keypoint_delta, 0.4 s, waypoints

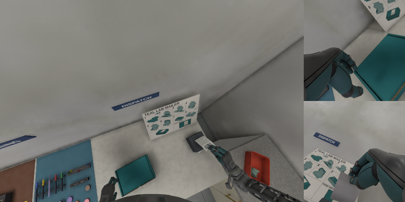R 374 726 -7, -54 50 68, -21 -86 46, 0, tips 15 44 123, 25 52 125, 7 53 125, -10 42 56. L -212 760 -216, 1 100 0, 13 -1 -99, 44, tips 15 -17 125, 23 -76 125, 6 -76 125, -10 -41 66. Base. Head 0 66. Camera 901, 0 91 41, 100 0 0

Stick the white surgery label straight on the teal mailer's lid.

R498492503500498501500498501t505532481i494482491m497483490r500500500 L500500500499500505501500496t500500499i500500500m500501499r500500500 B500500500
